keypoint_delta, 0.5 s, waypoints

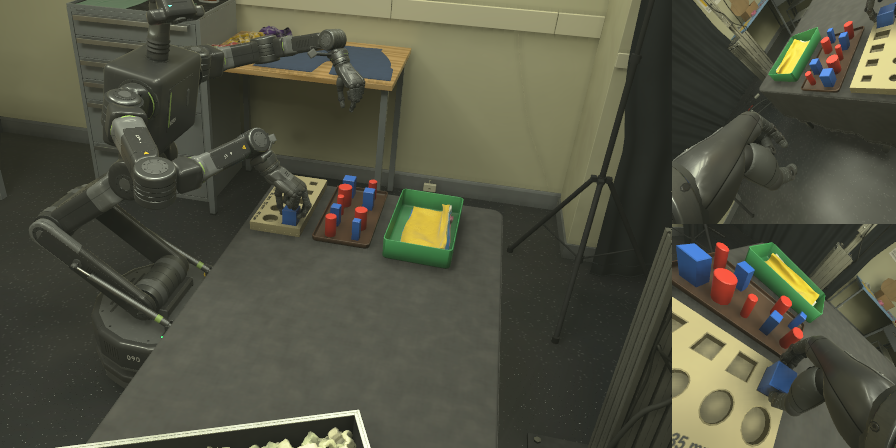R -86 874 1528, 0 100 0, 97 0 -24, 35, tips 16 20 125, 24 70 125, 7 70 125, -10 43 55, -22 42 51. L 67 749 2030, 0 100 0, -64 0 77, 16, tips 15 -25 124, 16 -68 126, 6 -44 74, -10 -40 66, -21 -39 60. Base. Camera 932, 2 51 86, 100 -4 0

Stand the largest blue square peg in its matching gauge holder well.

R500501500494500502506500499t500496500i500504500m500503500r500500500l500500500 L500500500497500504503500497t500500500i499500499m499500500r500500500l499500499 B500500500
